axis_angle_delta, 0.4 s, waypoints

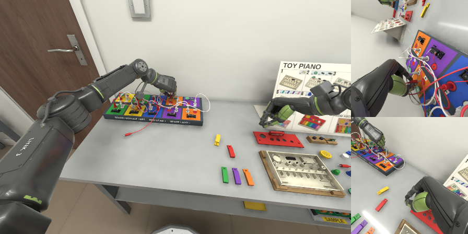R 468 -273 134, -9 36 -93, 97 23 0, 0, tips 14 41 123, 18 52 126, 6 44 68, -10 41 60, -22 41 55. L 695 92 84, 54 -7 -84, 9 100 -3, 1, tips 16 -35 124, 16 -56 126, 6 -45 64, -10 -43 57, -21 -41 52. Base. Head 6 42. Camera 105 7 465, 74 7 -67, 10 -100 0

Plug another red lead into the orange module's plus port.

right position: 0.0 0.0 0.0; thumb: 0.1 0.3 -0.1; index: 0.0 -0.3 -0.1; middle: 0.0 0.0 -0.1; ring: 0.0 0.0 0.0; little: 0.0 0.0 0.0
left position: 0.0 0.1 -0.8; rotation: -0.22 -0.98 0.00 7.8; gripper: 0.0; thumb: 0.1 -0.8 -0.3; index: 0.1 0.8 -0.3; middle: 0.0 0.0 -0.1; ring: 0.0 0.0 0.0; little: -0.1 -0.1 -0.1
